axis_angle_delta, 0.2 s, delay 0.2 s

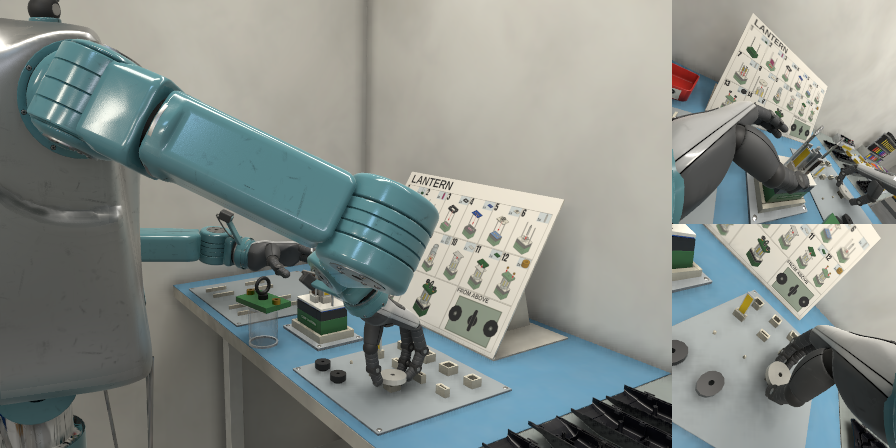R 475 -177 27, 0 0 -100, 100 0 0, 34, tips 15 21 124, 24 70 126, 6 71 126. L 504 139 107, 0 -98 -17, -100 1 0, 72, tips 15 -3 124, 23 -90 125, 7 -90 125. Base. Camera -88 -911 455, 52 83 -21, 85 -53 1

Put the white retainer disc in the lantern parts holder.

right position: 0.0 0.0 -0.5; rotation: -0.21 -0.47 -0.86 0.1; gripper: 1.9; thumb: 0.1 0.9 -0.1; index: 0.0 -0.5 -0.1; middle: 0.0 -0.5 -0.2
left position: 0.0 0.0 0.0; gripper: 7.2; thumb: 0.0 0.0 0.0; index: 0.0 0.1 0.0; middle: 0.0 0.1 0.0
